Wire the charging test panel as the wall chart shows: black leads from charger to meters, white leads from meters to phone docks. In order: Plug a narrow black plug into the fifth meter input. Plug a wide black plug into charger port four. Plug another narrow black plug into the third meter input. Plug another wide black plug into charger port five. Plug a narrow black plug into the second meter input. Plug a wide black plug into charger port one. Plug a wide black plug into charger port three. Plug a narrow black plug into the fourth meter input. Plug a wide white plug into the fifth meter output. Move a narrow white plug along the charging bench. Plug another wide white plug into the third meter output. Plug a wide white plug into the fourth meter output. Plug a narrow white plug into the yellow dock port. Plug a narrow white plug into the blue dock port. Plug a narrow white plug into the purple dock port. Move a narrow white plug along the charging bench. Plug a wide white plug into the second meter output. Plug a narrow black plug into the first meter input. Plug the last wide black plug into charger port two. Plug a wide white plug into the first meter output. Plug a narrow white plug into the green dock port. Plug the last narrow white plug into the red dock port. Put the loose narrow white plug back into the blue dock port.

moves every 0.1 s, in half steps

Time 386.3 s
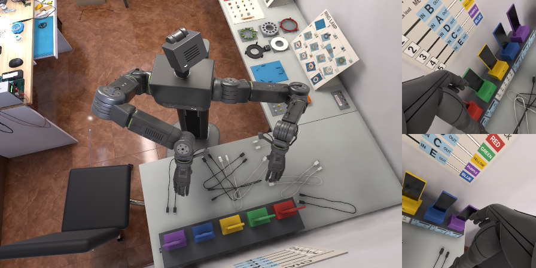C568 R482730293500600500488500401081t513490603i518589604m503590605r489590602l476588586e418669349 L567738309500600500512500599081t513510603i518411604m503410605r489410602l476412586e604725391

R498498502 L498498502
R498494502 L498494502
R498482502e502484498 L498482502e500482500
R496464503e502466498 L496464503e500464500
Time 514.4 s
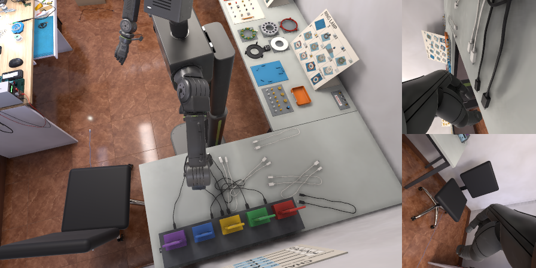C568 R382765474457590504489500401015t513520605i513559605m506537562r492534555l482533550e428669536 L499820342465571562413500451016t513481605i513441605m505464562r492466555l482467550e494714297

L511530504500498502500
L509540504
L507540503
L502528502
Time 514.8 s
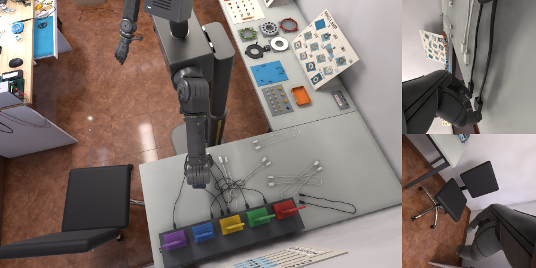C568 R382765474457590504489500401015t513520605i513559605m506537562r492534555l482533550e428669536 L500826343464570562413500450016t513481605i513441605m505464562r492466555l482467550e494720301

hold
hold
hold
L502500500t501496500i500503500
L502498500t501494500i500505500
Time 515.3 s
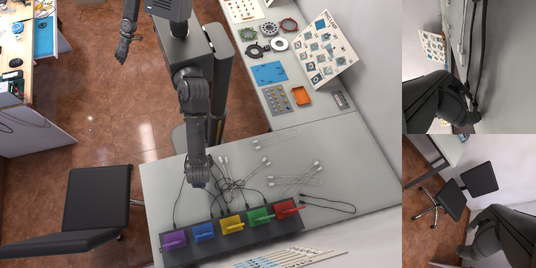C568 R382765474457590504489500401015t513520605i513559605m506537562r492534555l482533550e428669536 L500828343464570562413500450015t512479605i512441605m505464562r492466555l482467550e494721302

hold
Lt500494500i500506500
Lt500495500i500505500
Lt500495500i501505500
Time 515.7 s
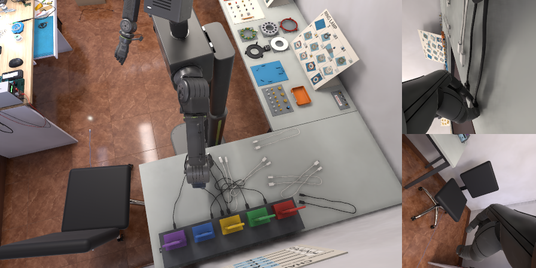C568 R382765474457590504489500401015t513520605i513559605m506537562r492534555l482533550e428669536 L500827343464570561413500450006t512474605i513447606m505464562r492466555l482467550e494721301

Lt501496499i501504499
Lt501491497i501509497m500500499r500500499l500500499
Lt501486495i502514495m500500497r500500497l500500498
Lt501485495i502514495l501500498
Lt501484495i502515495m500500497l501500498
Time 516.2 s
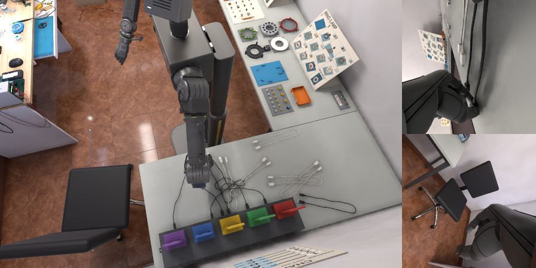C568 R382765474457590504489500401015t513520605i513559605m506537562r492534555l482533550e428669536 L500827343464570561413500450005t513473605i513448605m505463561r492466554l482467549e494721301

Lm500500497r500500498l501500498
Lt502485495r500500498
L502496500i503515495m500500497r500500498l500500498
L503474495
L506450491500498500500m500500497r500500498l500500498
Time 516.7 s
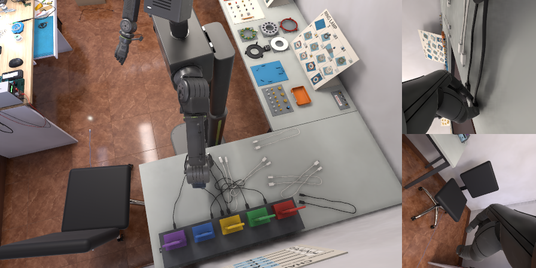C568 R382765474457590504489500401015t513520605i513559605m506537562r492534555l482533550e428669536 L501826343464570561413500450004t513472605i514448606m505463556r492466550l482467546e494720301

L513442483500482500500
L520446480500462500500
L527458472500444500500m500499498r500499498l500499498
L532464467500436500500
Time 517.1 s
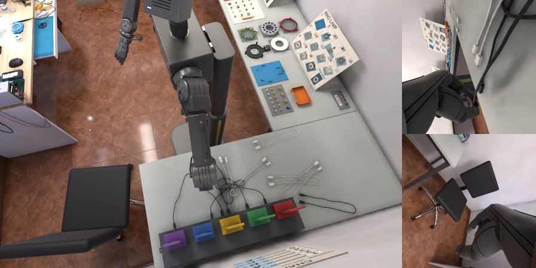C568 R382765474457590504489500401015t513520605i513559605m506537562r492534555l482533550e428669536 L502818340457571556420500439004t513472605i514448606m505463554r492466549l482467545e501711296

L537470460500432500500
L538474454500430502500
L539480452500428502500r499499499l500499500
L537484452500428502500
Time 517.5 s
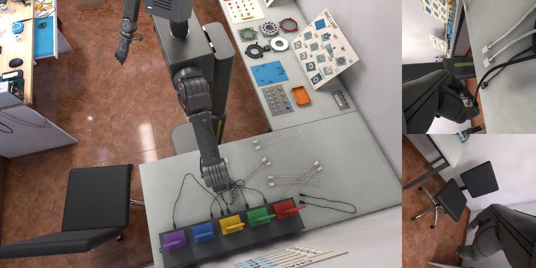C568 R382765474457590504489500401015t513520605i513559605m506537562r492534555l482533550e428669536 L508813331437571532455500411005t513472605i514448606m505462553r492465547l482466543e511707297

L534490457498428500500
L531494461498428500500e528514517
L530496466498428500500
L528496466498428502500
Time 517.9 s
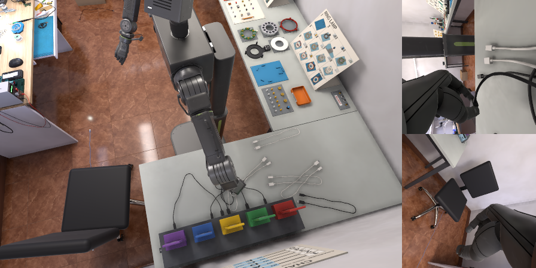C568 R382765474457590504489500401015t513520605i513559605m506537562r492534555l482533550e428669536 L513811323430571503495500400005t513472605i514448606m505462553r491465547l482465543e516709300

L530496466498428502500
L530498464500428500500
L530500464500428500500e540512527
L528500464500428500500t503485495r500499500e544508528
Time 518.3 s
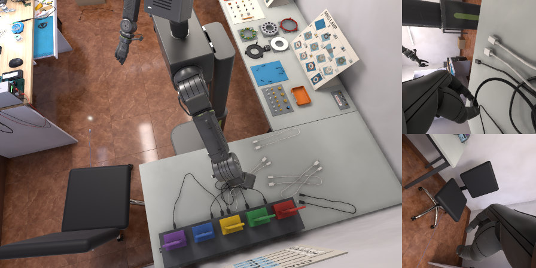C568 R382765474457590504489500401015t513520605i513559605m506537562r492534555l482533550e428669536 L517811317433571478532500405005t513472605i514448606m505462553r491465547l482465543e522711303

L526502466498428500500e549502529
L526500466498428500500e544498526
L524502467500428500500e544496526
L524502465500428500500e540494525
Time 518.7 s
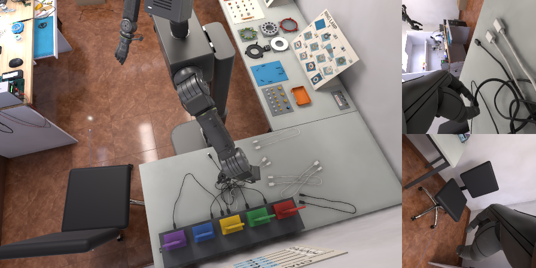C568 R383765474457590504489500401015t513520605i513559605m506537562r492534555l482533550e428669536 L523811309451571449571499430005t514472605i514448606m505462553r491464547l482465543e529711308

L526504456500430500500e540494525
L532504447500430500500e538494525
L537506438500428502500e533496524
L540510433500428500500
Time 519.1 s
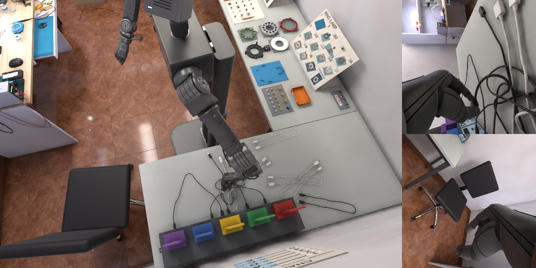C568 R382765474457590504489500401015t513520605i513559605m506537562r492534555l482533550e428669536 L529812300475571434593500464005t514472605i514448606m505462553r491464547l482465543e535710312

L536514436498432500500
L531518439498438500500
L521522443498446500500
L518528444500454500500
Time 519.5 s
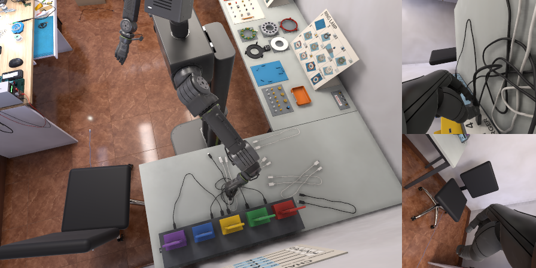C568 R383765474457590504489500401015t513520605i513559605m506537562r492534555l482533550e428669536 L535814288501570429600500501005t514472605i514448606m505462553r491464547l482465543e537711314

L512530445500460500500
L511530451500466500500
L506520466500478500500
hold
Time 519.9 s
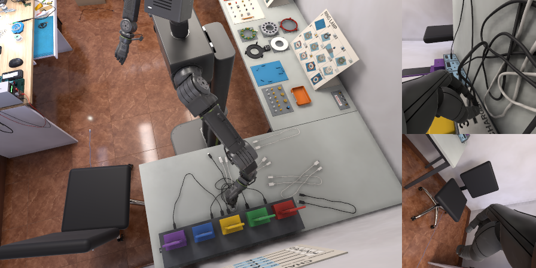C568 R382765474457590504489500401015t513520605i513559605m506537562r492534555l482533550e428669536 L538819280514570430598500520005t514472605i514448606m505462553r491464547l482465543e536715316

L501502496500496500500
hold
hold
hold
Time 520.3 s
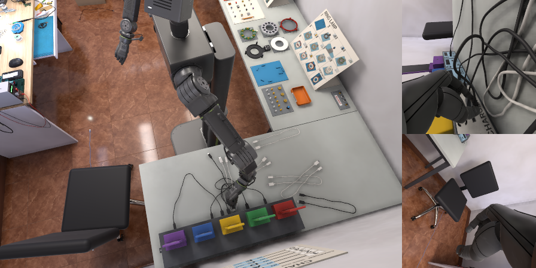C568 R382765474457590504489500401015t513520605i513559605m506537562r492534555l482533550e428669536 L538819279517570431597500523005t514472605i514448606m505462553r491464547l482465543e536715316

L502500502493500497500
L506502501487500496500
L510502500481500496500
L513502502479500496500
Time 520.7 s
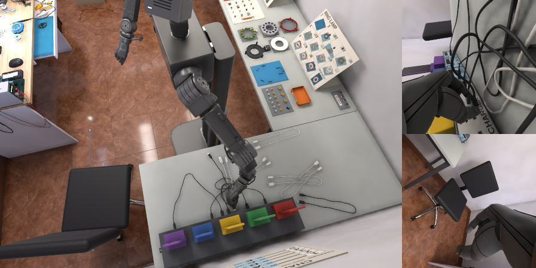C568 R382765474457590504489500401015t513520605i513559605m506537562r492534555l482533550e428669536 L539819279518565426597500523005t514472605i514448606m505462553r491464547l482465543e537717318

hold
hold
L499500496
L498502492
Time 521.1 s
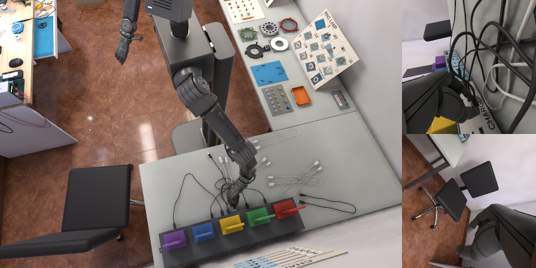C568 R383765474457590504489500401015t513520605i513559605m506537562r492534555l482533550e428669536 L540819279518561423597500524005t514472605i514448606m505462553r491464547l482465543e537719321

L498504488
L500504488
L500502490
L500500492
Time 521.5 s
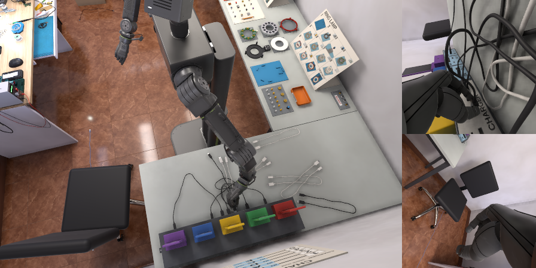C568 R382765474457590504489500401015t513520605i513559605m506537562r492534555l482533550e428669536 L540820277518561423597500524005t514472605i514448606m505462553r491464547l482465543e537720321

L501498494498500500500
hold
hold
hold
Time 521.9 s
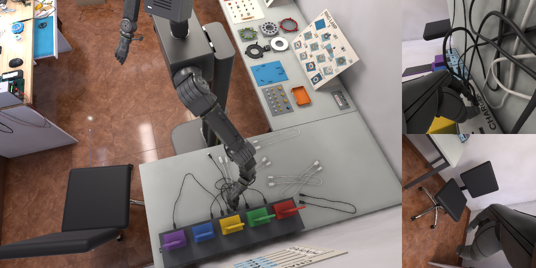C568 R382765474457590504489500401015t513520605i513559605m506537562r492534555l482533550e428669536 L540820277518561423597501523005t514472605i514448606m505462553r491464547l482465543e537720321

L502500498t502482493i502519492
Lt504471486i505529485m500500501r500500501
Lt505464480i507535478
L504500497
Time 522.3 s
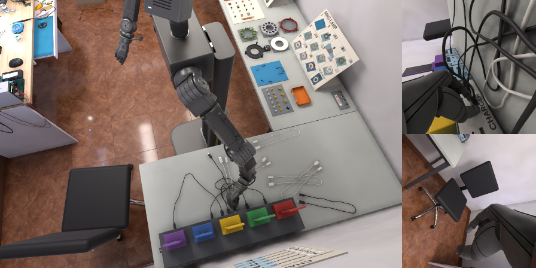C568 R382765474457590504489500401015t513520605i513559605m506537562r492534555l482533550e428669536 L540820276518561423597501523003t515471604i513448605m505462553r491464548l482465543e537720321

L503500495502500498500i508535478r500500499
L505500495t503465480m500500499
L504500491502502498500
L506500491499502496500
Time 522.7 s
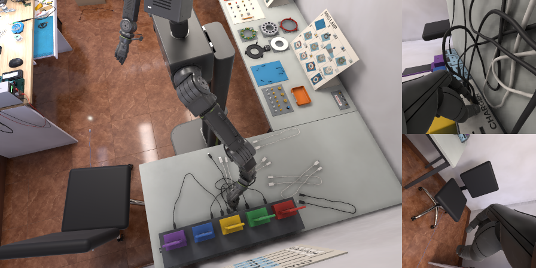C568 R382765474457590504489500401015t513520605i513559605m506537562r492534555l482533550e428669536 L540820276518561423597499523003t516471604i513448605m505462553r491464547l482465543e536720321

L508500486499504496500
L507500484501504496500
L508500480501504496500
L508500478501502494500t501467481i508536478
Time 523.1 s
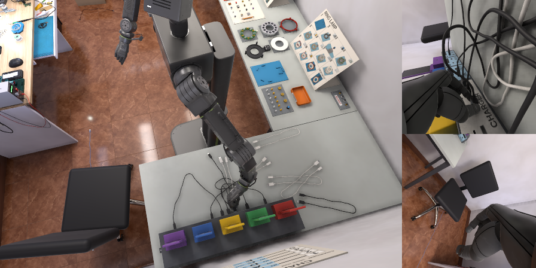C568 R382766475457590504489499401015t513520605i513559605m506537562r492534555l482533550e428669536 L540819276518561423598497520002t517470604i513447605m505462552r491464547l482465543e536720320

L509502474501502494500
L509502474
L508502478500502498500t500468482
hold
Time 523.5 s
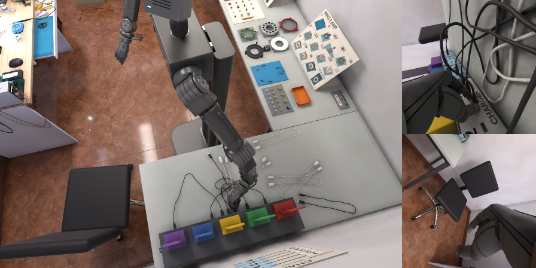C568 R382766474457590504489499401015t513520605i513559605m506537562r492534555l482533550e427669536 L541819274518561423598495519002t517469604i513447605m505462552r491464547l482465543e536720320

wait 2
Lt499468482i508538477
hold
L502500491
L501500496t498469483
L498500502
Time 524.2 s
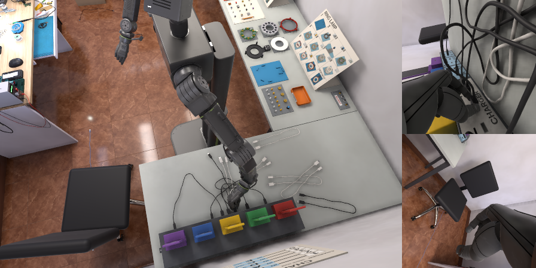C568 R382765474457590504489499401015t513520605i513559605m506537562r492534555l482533550e427669536 L541819274518561423598495518002t516469604i513447605m505462552r491464547l482465543e536720320

L497500507
Li508539475
hold
hold
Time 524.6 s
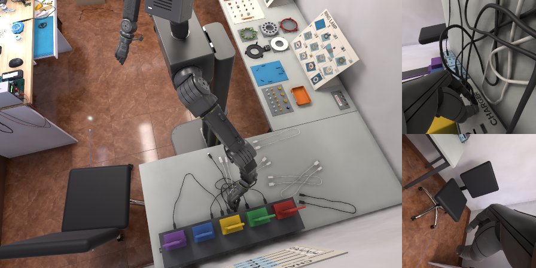C568 R383765474457590504489500401015t513520605i513559605m506537562r492534555l482533550e428669536 L541820275518561423598495519003t514470604i513447605m505462552r491464547l482465543e536719319

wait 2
Lt500482493i504522491
Lt501500500i500501500
Lt500501500i500499500
Lt500501500i500498500
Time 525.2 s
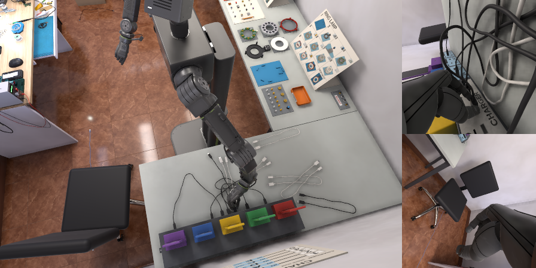C568 R383765474457590504489500401015t513520605i513559605m506537562r492534555l482533550e428669536 L540820275518561423598495519006t514472604i512446606m505462552r491464547l482465543e536719319

Lt500501499i501498499
Lt500502500i500498500
Lt499508500i500494500m500501504r500500502l500501502
Li500495500m500500505r500501503
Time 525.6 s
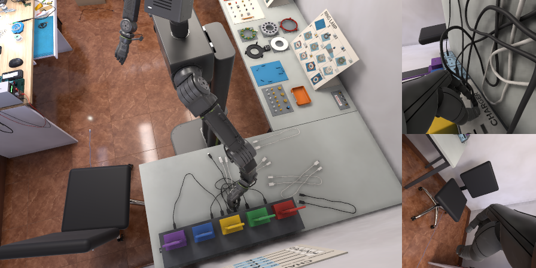C568 R383765474457590504489500401015t513520605i513559605m506537562r492534555l482533550e428669536 L540819275518561423598494519010t514475604i513442606m505463553r491464547l482465543e536719319

Li500498500m500500506r500502506l501502505
Li500501500m500500505l500501503
Lm500500504r500500503l500500503
Lm500500502r500500502l500500501
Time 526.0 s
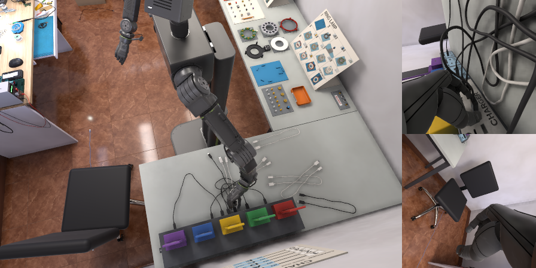C568 R383765474457590504489500401015t513520605i513559605m506537562r492534555l482533550e428669536 L540819275518561423598495519016t513481604i513441605m505463560r492466553l482467548e536719319

L498490511m500500502r500500502l500500501
L494476530l500500501
L489460547500504500500e506452470
L484450556500510500500m500500501r500500501l501500501
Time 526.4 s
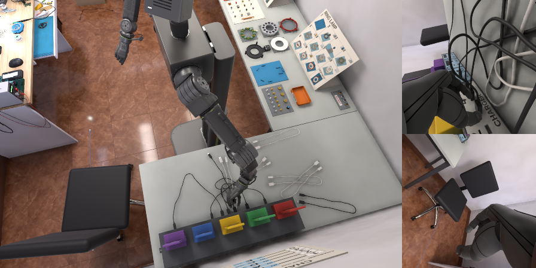C568 R383765474457590504489500401015t513520605i513559605m506537562r492534555l482533550e428669536 L540816279518561423598494518016t513481604i513441605m505463562r492466555l481467549e537715317

L485440558502524500500
L485432558502542502500
L485426558502558502500
L483424558502568502500e501444473
